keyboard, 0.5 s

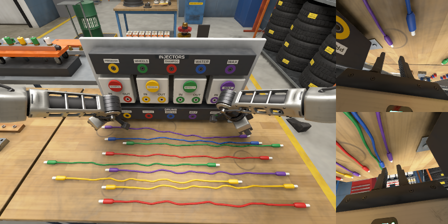R 325 497 381, 61 79 4, -7 0 100, 26. L -290 495 419, -51 79 35, -56 0 -83, 38. Base. Head 0 46. Camera 556, 0 72 70, 100 0 0

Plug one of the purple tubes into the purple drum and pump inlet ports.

R> d1 f30 s1 e1
